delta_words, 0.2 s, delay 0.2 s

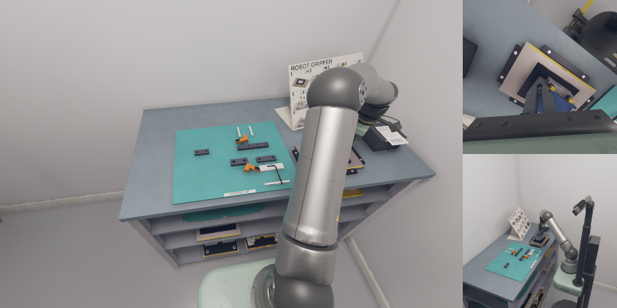R 465 556 540, 0 100 1, -67 0 -74, 8. Base. Head -9 49. Camera 660, 0 75 66, 100 0 0

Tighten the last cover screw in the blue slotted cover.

R down 1 ccw 1 open 15 B500500500 E499500
